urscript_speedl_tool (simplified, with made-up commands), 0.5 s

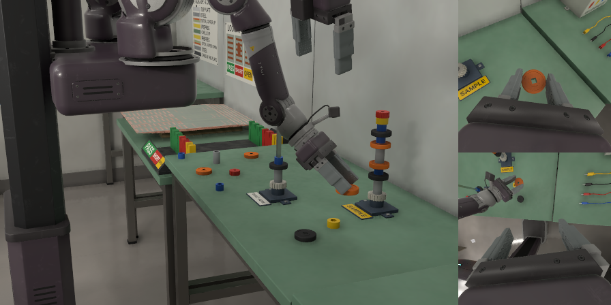R 156 106 963, 13 95 30, 51 20 -84, 94. L 254 405 1181, 66 67 -32, -45 1 -90, 48. Base. Camera 543, 0 27 96, 100 1 0

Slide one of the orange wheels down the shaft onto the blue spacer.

right: speedl(in_tool([0.000, -0.001, 0.000, 0.00, 0.00, 0.00]), a=5)
right: rq_move(0)
left: speedl(in_tool([-0.018, -0.059, -0.228, 0.12, 0.00, -0.10]), a=5)
left: rq_move(151)
set_base([0.000, 0.000, 0.000])
